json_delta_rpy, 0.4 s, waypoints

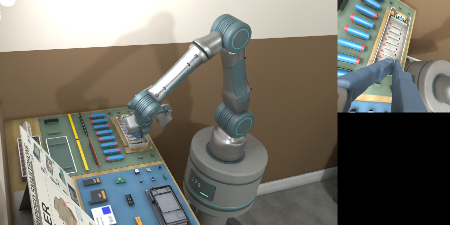R 377 -183 66, -34 -39 -86, -91 37 19, 2. Base. Camera 1198 658 958, -63 -55 -55, -71 69 13

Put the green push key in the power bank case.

{"arm": {"position": {"x": -73.6, "y": -124.3, "z": -0.2}, "rotation": {"roll": -0.4, "pitch": 9.6, "yaw": -1.6}, "grip": 0.00}, "base": {"forward": -0.1, "left": 0.1, "turn_left": 0.0}}
